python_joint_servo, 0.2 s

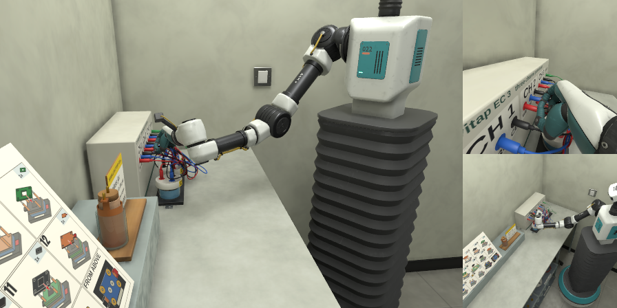R joints 34 13 51 -57 -88 133, 521 -524 152, 30 -60 -74, -60 -72 34, 0, tips 17 42 105, 20 50 107, 7 45 63, -10 43 56, -22 42 51. Torso joints 452. Base. Camera 1122 419 512, -68 -66 -33, -69 72 0
arm.servo_j([0.602, 0.222, 0.885, -0.998, -1.536, 2.317])
arm.gripper.move(0.000)
arm.move_thumb(0.017, 0.042, 0.105)
arm.move_index(0.020, 0.050, 0.107)
arm.move_middle(0.007, 0.045, 0.063)
arm.move_ring(-0.010, 0.043, 0.056)
arm.move_little(-0.022, 0.042, 0.051)
torso.move(0.452)
base.move(0.000, 0.000, 0.000)

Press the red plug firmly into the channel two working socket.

arm.servo_j([0.627, 0.225, 0.829, -0.996, -1.511, 2.338])
arm.move_thumb(0.022, 0.064, 0.089)
arm.move_index(0.024, 0.029, 0.089)
arm.move_middle(0.007, 0.044, 0.064)
arm.move_ring(-0.011, 0.043, 0.056)
arm.move_little(-0.021, 0.042, 0.051)
